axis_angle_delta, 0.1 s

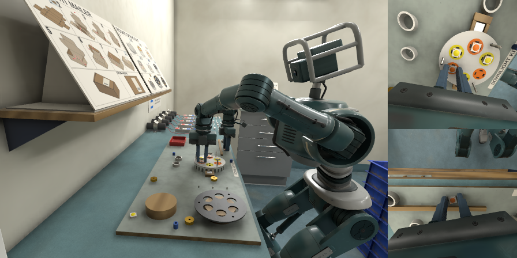R 331 -216 27, 0 0 -100, -24 97 0, 25. L 460 24 54, 0 0 -100, -100 0 0, 20. Base. Camera 455 828 392, 5 -97 -25, -100 -6 3

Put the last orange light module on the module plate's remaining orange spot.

right position: 0.0 0.0 0.0; gripper: 1.0
left position: 0.0 0.0 0.0; gripper: 3.2
base: 0.0 0.0 0.0
